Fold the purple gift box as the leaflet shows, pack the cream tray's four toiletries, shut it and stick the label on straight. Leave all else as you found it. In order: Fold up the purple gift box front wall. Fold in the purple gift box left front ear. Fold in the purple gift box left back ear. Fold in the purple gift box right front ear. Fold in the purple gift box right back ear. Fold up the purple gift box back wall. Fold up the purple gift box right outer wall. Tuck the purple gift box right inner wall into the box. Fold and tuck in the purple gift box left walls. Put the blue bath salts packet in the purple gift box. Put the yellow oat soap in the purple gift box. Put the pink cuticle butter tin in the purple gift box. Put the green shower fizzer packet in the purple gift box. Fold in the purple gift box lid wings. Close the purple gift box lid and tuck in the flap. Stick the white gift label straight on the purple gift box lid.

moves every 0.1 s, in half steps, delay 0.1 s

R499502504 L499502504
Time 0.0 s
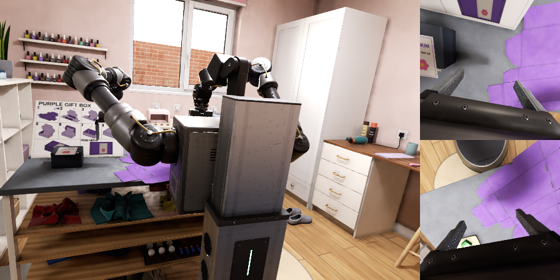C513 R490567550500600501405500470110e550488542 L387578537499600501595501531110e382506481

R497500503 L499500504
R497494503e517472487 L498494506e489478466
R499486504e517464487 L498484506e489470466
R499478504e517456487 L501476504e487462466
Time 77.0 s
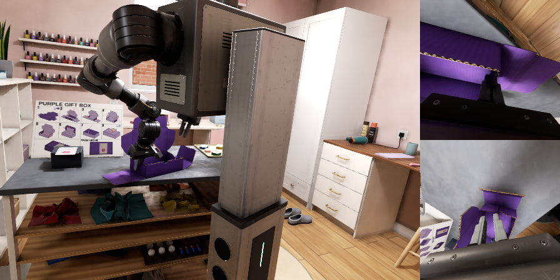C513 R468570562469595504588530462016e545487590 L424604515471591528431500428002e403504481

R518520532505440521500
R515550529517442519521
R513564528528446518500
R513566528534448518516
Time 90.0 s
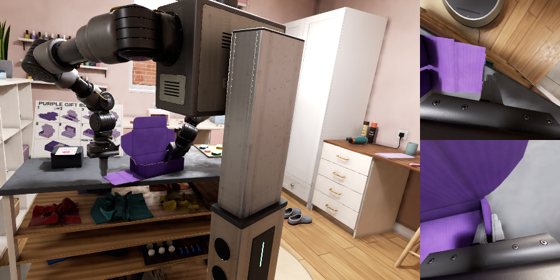C513 R455605558459582541571499571009e531518578 L398603487502600498424500436000e377495454

L505544510
L506540508500502500500
L504524508
L506512506
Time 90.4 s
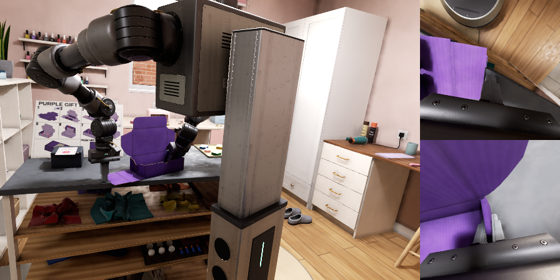C513 R455605558459582541571499571009e531518578 L398609488502600497423500437000e379499455

L507506509
L509506512
L509504512500500500500
L510502514509500505500
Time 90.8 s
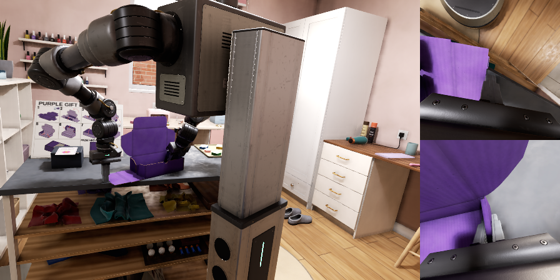C513 R455605558460582541571499571009e531518578 L399610489501600497423499437000e380500456

L509500512517500512500
L509496512522500516500
L509494510522500516500e466498433
L509494510523502514500e466496433
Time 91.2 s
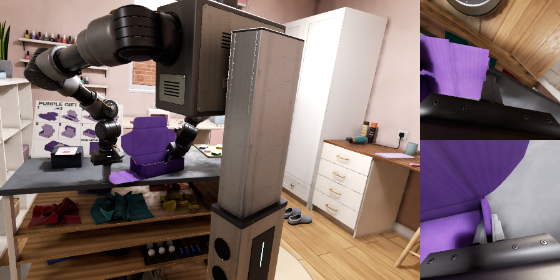C513 R455605558460582541570499571009e531518578 L399609489491599509423499436000e379501454

L509494510521500514500e468504429
L509494510514486509500e474508440
L510492508506474502500
L512488508504472495500
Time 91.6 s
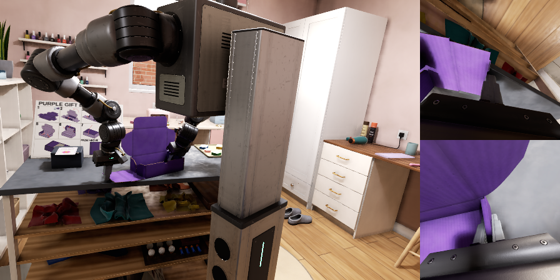C513 R455605558460582541571499571009e531518578 L399607490481596520427499431000e378502452

L512482508505478491500
L513476511509488486500
L516468514514496484500
L522462521517500481500
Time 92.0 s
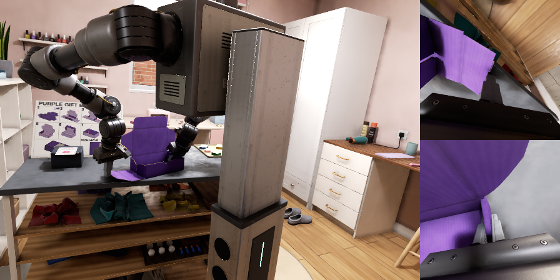C513 R455605558460582541571499571009e531518578 L400602490484596522437507422000e377500450

L528460529518500479500
L539468539517500481500
L547480548514500484500
L554496553510500489500e490510463
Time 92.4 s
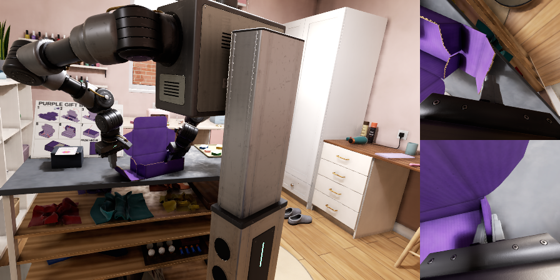C513 R455605558460582541571499571009e531518578 L407594497497593535440526425000e373498443

L545508546
L505510504498502499500
L457508459492500506500
L435504437491500507500
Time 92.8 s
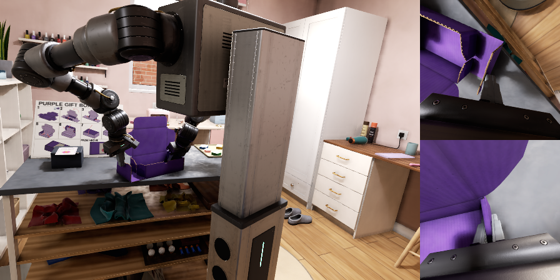C513 R455605558459582541571500571009e531518578 L410595499498593536440528425000e375499446

L440504441491500507500
L463504461492500504500
L486502486495500502500
hold
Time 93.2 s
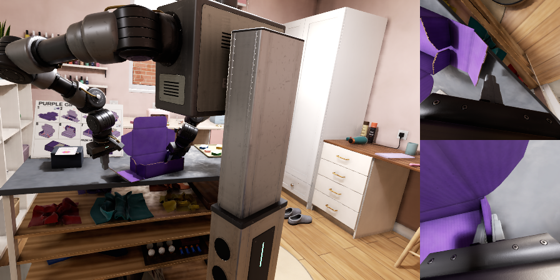C513 R455605558460582541571499571009e531518578 L398595488493595532438521424000e370495435

hold
L503504503
hold
hold
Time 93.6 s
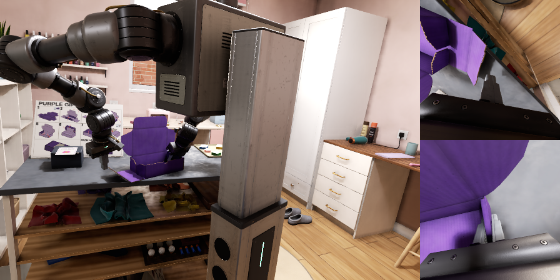C513 R455605558460582541571499571009e531518578 L398595488493595532438521424000e370495435

hold
hold
hold
L505502504
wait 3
L505534504e489516441
L508564507501498498500
L516564514
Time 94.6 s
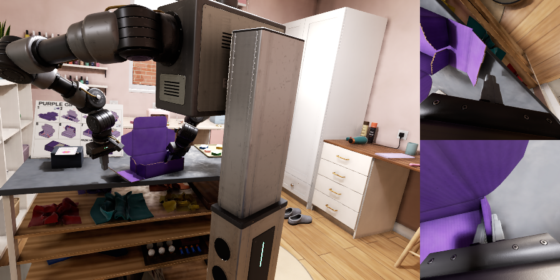C513 R455605558460582541571499571009e531518578 L399597488493595532438521424000e370497435

L525548526
L534528535495500502500
L539514539491500507500
L540508537485500514500
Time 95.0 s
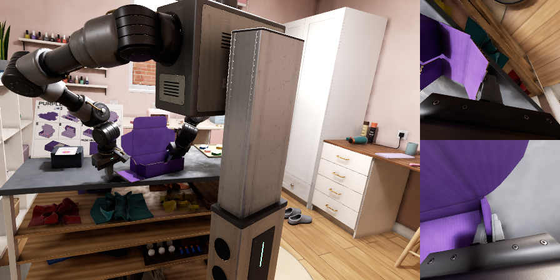C513 R455605558460582541571499571009e531518578 L403607492492595531439520424000e375505441

L537510532479500518500
L527508526485500514500
L515504518491498507500
L511504512
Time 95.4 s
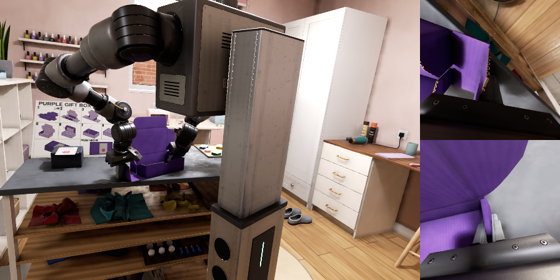C513 R455605558459582541570500571009e531518578 L410608499483596522437506422000e384507459

L511504512497500501500
L514504515
L514502515
L511496512503500497500
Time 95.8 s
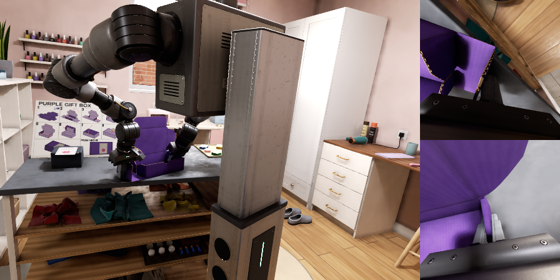C513 R455605558459582541570499571009e531518578 L411608500481596520438504422000e387507463

L511490512510500491500e450484432
L512482513514500484500e437482408
L514478515520500479500e432488387
L519474519523500476500
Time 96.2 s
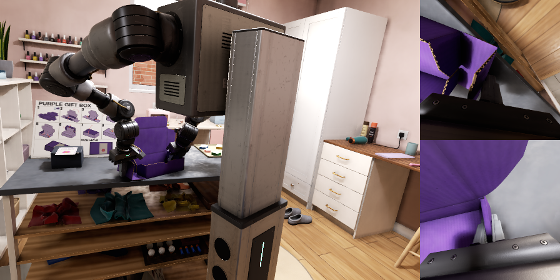C513 R455605558459582541570499571009e531518578 L412606501486596524438511422000e384506459

L523470525523500476500
L531468532517500481500
L539470541511500487500
L544480545
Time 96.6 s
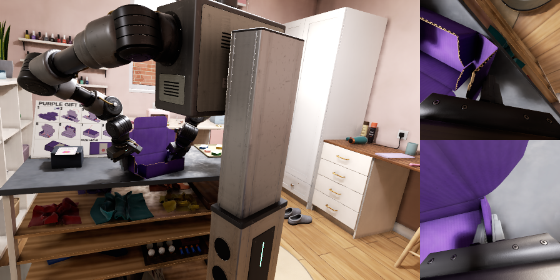C513 R455605558460582541570499571009e531518579 L415598505500592539442532425000e377504449

L539488541501500498500
L523494525
hold
L502502505
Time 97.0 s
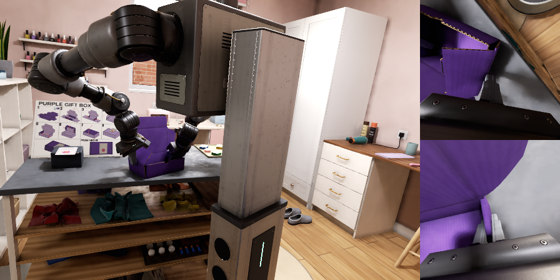C513 R455605558459582541570500571009e531518578 L421596511501591540442534426000e380504454

hold
L501500503502502501517
L491486501510506508500
L479472499520508515540
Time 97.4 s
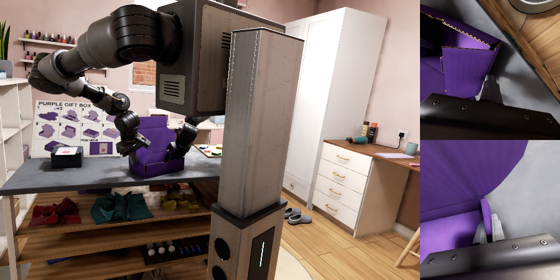C513 R455605558459582541571500571009e531518578 L421595511501591541442534426000e380504454

L476466507526504516540
L483472519528496512540e460512391
L496488537526492509532e475530409
L509508546523490508516e489546428
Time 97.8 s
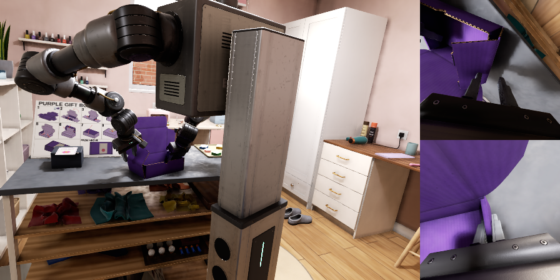C513 R455605558460582541571499571009e531518578 L416589512493582557436540434043e376504446

L518520546514492507500e499546449
L518522540507494509489
L519526536495496513500
L522528529486500516497
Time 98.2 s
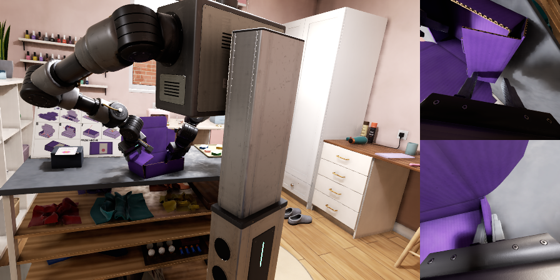C513 R455605558460582541571499571009e531518578 L419591520484573566437544436050e380514446

L518528521480500521500
L509530510475500523493
L501528503472500526500
L501532503472500526492e522516516
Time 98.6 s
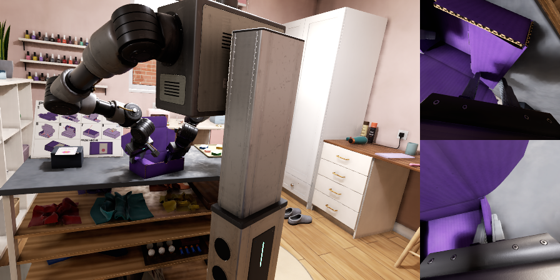C513 R455605558460582541571499571009e531518578 L421596523473578557432526431041e390521456

L497532501472500526500e522514516
L500534500472500524490e522512516
L495522496476500521500e509492518
L504512499482500515500e498446542
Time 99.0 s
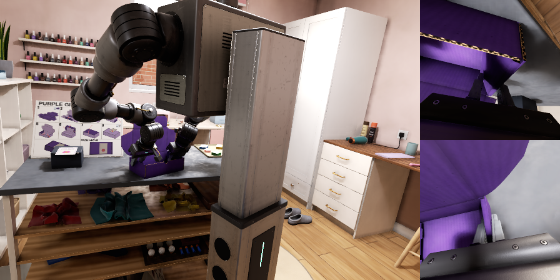C513 R455605558460582541571499571009e531518578 L420601522458581541430499429024e404528467

L495502496484500516500e492406559
L491500495488498511490e482424534
L491502497492498506490e465462496
L491508497495498502490e452490473
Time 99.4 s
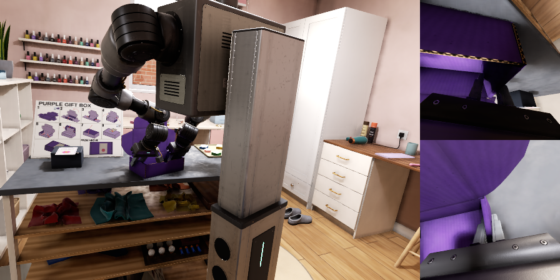C513 R455605558459582540571500571009e531518578 L420601521451580534430488430025e411515482

L492512499505500493490e427494447
L494514500511500487490e407490431
L496510501507498492490
L497510501501498498492
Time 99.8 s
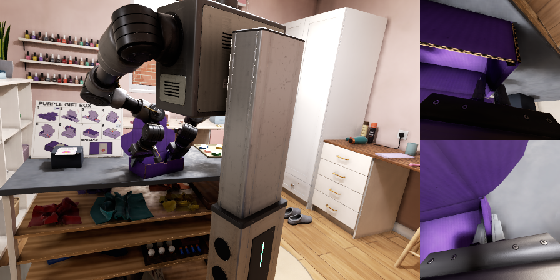C513 R455605558460582541571499571009e531518578 L419601521457581540429498429016e405514478

L497510503497498503493
L499510504495498502493
L499510504495500502494
hold
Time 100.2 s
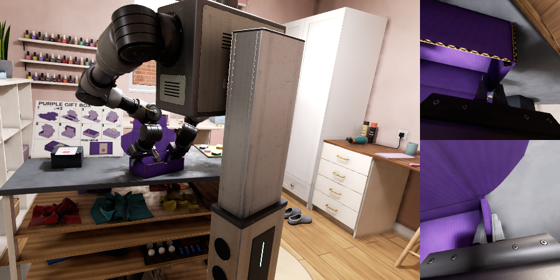C513 R455605558460582541571499571009e531518578 L419601520458581541430500429009e403514476

hold
hold
L502516505
L502522507500500500500
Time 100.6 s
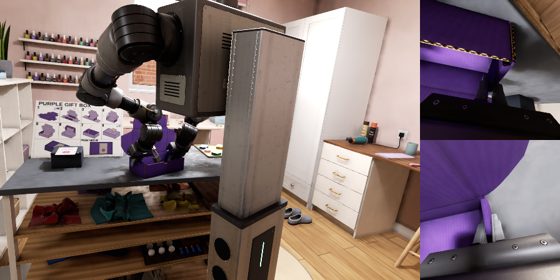C513 R455605558460582541571499571009e531518578 L419601520457581541430499429009e404515477

L502528507501500498500
L502532507
hold
L502528505
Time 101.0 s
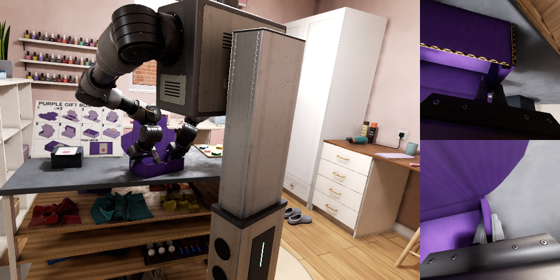C513 R455605558460582541571499571009e531518578 L419602521457580542430500429009e403515476

hold
hold
R502510507500502500490 L504508508498500499495
R509504512499506497500 L506494513498504499500
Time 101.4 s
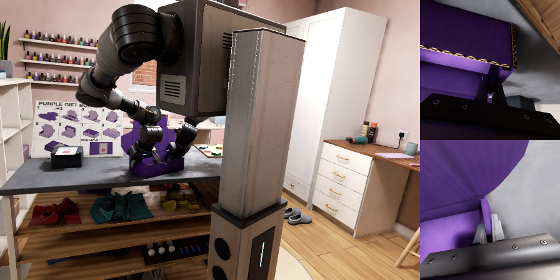C513 R455605558460582541571499571009e531518578 L419602521457580541430499429009e403516476

R526498524498514499500 L517486536500512500500
R544498530499524502500 L528484554499520502500
R550506532499528504500 L533490563501522503500
R547512536498530506500 L532498566501522503500
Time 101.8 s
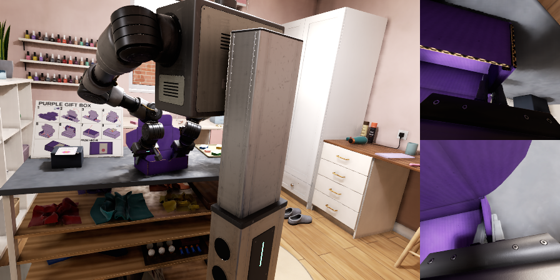C513 R465602563467583545579497562009e539520579 L424600530464581546421500439009e405511480

R540516537497532508500e475538470 L529502568501522503500
R536520536497534508500e469540468 L527504567501522503500
R534526535497536509500e467544467 L527508567501522503500
R533532533498536512500 L529512563501522503500
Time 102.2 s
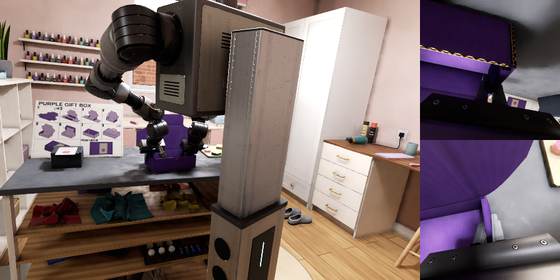C513 R476602568475583550587496549009e544522579 L430600542472581551412501452009e409508483

R513536524498528512500 L518514545501514504500
R493536519 L505516523
L497512509499500502500
R477526511
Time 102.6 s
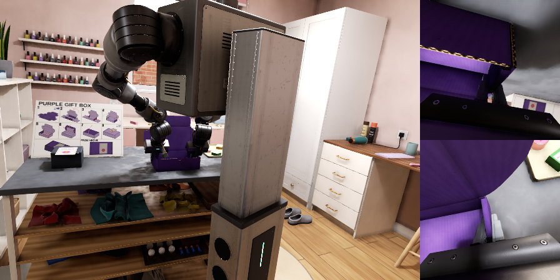C513 R483605571480582553591496541009e548523579 L435602549477580555408500461009e413508487

R475526510496512511500
hold
R486518510497506509500e444524478 L503502503500500500500
hold
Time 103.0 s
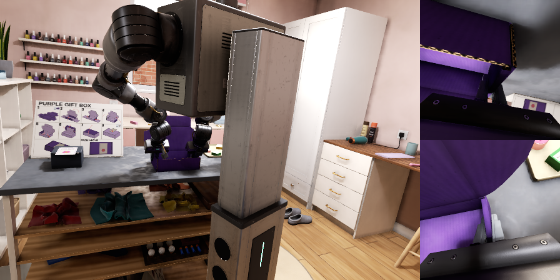C513 R483605570479582553591497541009e549523579 L435602549477581555408500461009e414508487

hold
hold
R481520510
R486518510497506509500e441522479 L504500501500500500500
hold
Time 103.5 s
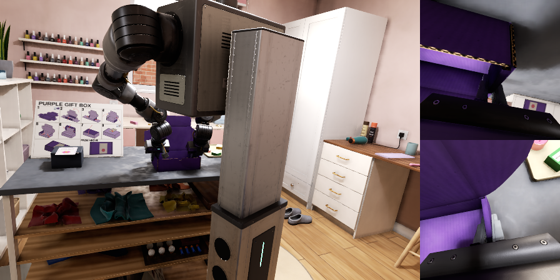C513 R484604570479582553591497541009e548522580 L435602549477581555408501461009e414508487

hold
hold
hold
R482520509496508511517 L499504504500502500517
hold
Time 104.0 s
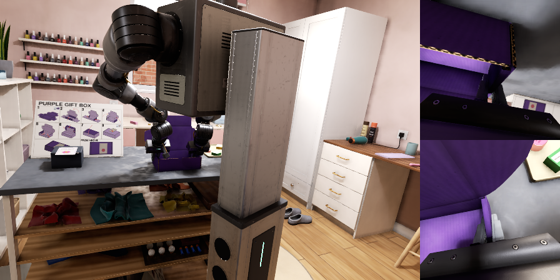C513 R484604570479582553591496542009e548521580 L436602549477581555408501460009e414508487

hold
L501504504
hold
hold
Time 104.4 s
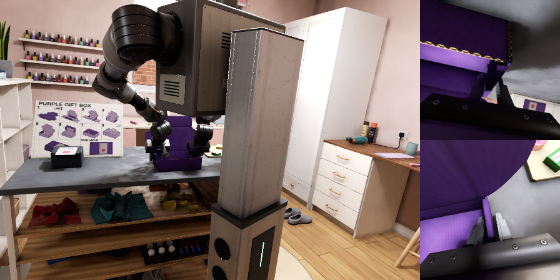C513 R484604570479582553591496541026e548521580 L436602549478581555408501460026e413508487

R483506507497510509500e426526474 L499490504499500504500
R483480500495508507500e376482484 L496460501
R483454500496504505500e331424494 L494436498
R487434502e305376489 L503424486
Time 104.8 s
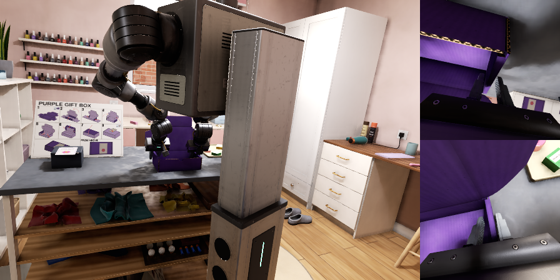C513 R483599569479583552592498539026e537513582 L435595548476581554408500460026e411503487

R497422503e312360474 L518420472
R507410509501500498500e332356460 L537418460499498502500
R509410512e357358450 L551428452
R508440513e386396451 L541454468
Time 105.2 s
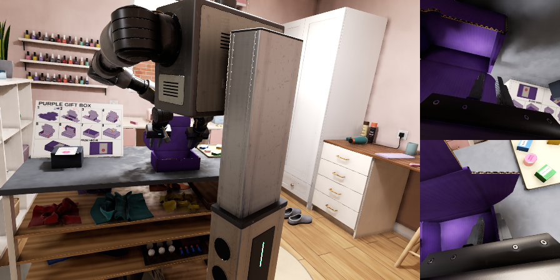C513 R482583567478582552592500539026e520492583 L438580542476580554408500460026e410495489

R506480513e412448454 L518484491
R500504511e423478458 L501502503497500501500
Re425482459
hold
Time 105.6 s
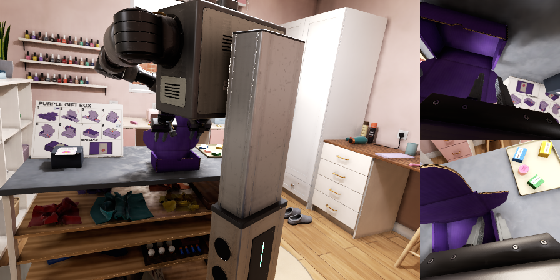C513 R483574568478582553592499539026e515480582 L444573537476580554408499460026e413491492

hold
R502504507
R502502507
R502502507
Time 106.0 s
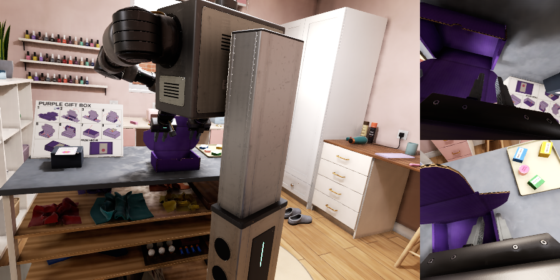C513 R483574568479582553592499539026e515480582 L443574537476581554408499460026e413491492

R500504506
hold
hold
hold
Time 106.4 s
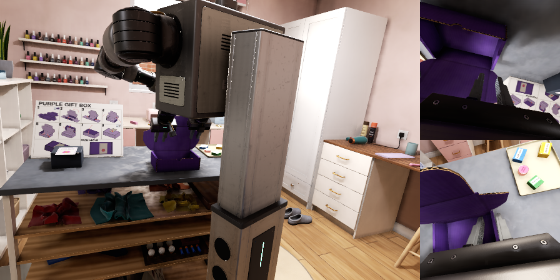C513 R483574568479582553592499539026e515479582 L443574537476581554408499460026e413491492

B500500499
B500500495
B500500490
B500500484
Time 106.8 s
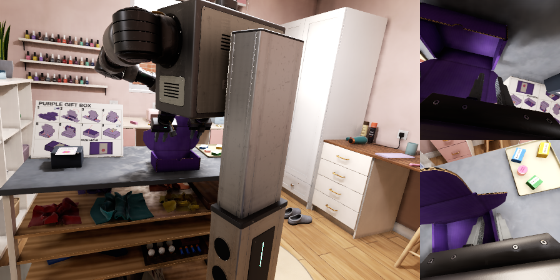C513 R484574568479582553593499538026e515479582 L444574538476581554408499461026e414491492

B500500478
L504504506 B500500472
B500500466
R502506507 B500500461
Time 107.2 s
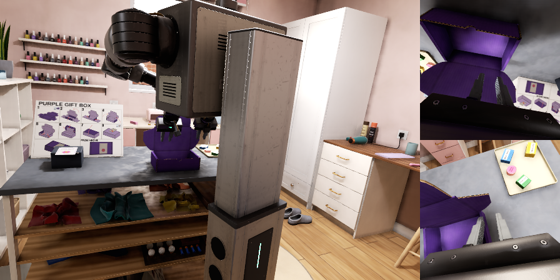C513 R493574570483582554595499531026e524479582 L451574543480581556406499467026e417491499

B500500457
L502504505 B500500452
B500500447
L501504504 B501500438
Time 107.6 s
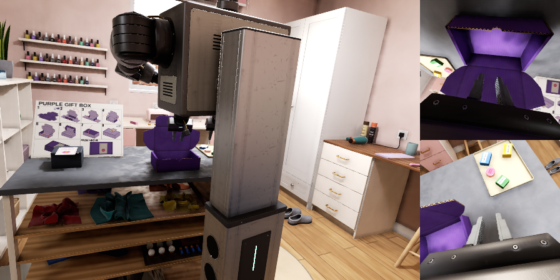C513 R514573572491582556598499517026e545479579 L469573551488581558402499481026e426492514

R487508508 B502500430
B501500431
B500500432
R462504506499502496500 L459516507 B500500429
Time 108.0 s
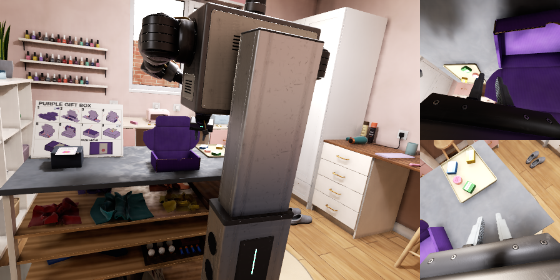C513 R542575573502583556600500497026e567479571 L494574561500581559400498502026e434493530

B499500425
R519504500502502501500 B499500421
R531514509 L529508508 B499500418
B500500416
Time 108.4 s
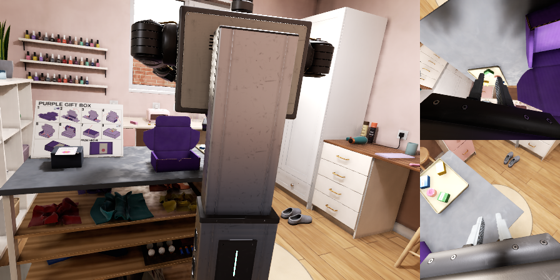C513 R565573564515582556597499475026e589479561 L515573563513580558403500522026e451493544

L501510509 B501500416
B501500418
B500500415
B500500413
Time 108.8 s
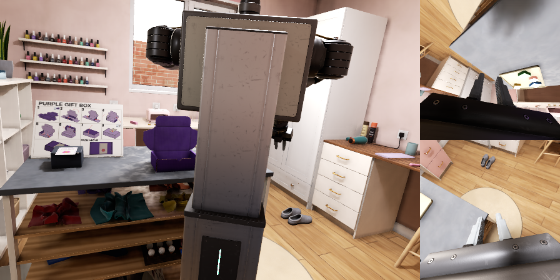C513 R596573549528582550587499452026e617479540 L547574561527580553411499546026e479493558

B500500413
B499500413
B499500413
B500500416
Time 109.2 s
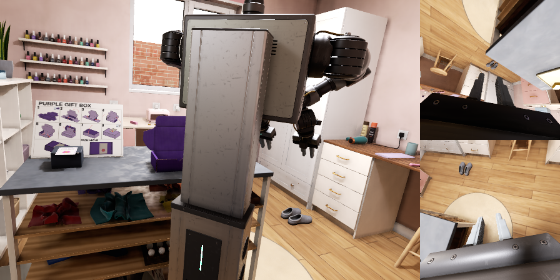C513 R623574525540582541572500431026e639479511 L579574549539581544426499567026e511493564

B502500414
R504508506498498499500 B502500415
L510512508 B501500418
B500500423
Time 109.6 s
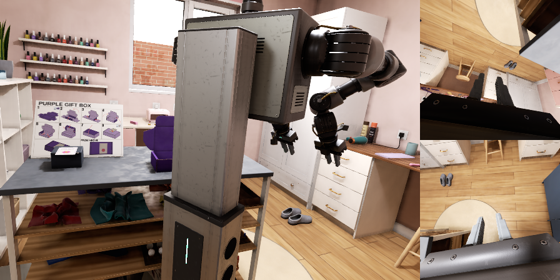C513 R639574498549582530553499415026e653479480 L603574532549580533445499584026e541493563

B499500427
B499500430
B499500434
R506508506 L504508506499500502500 B499500438
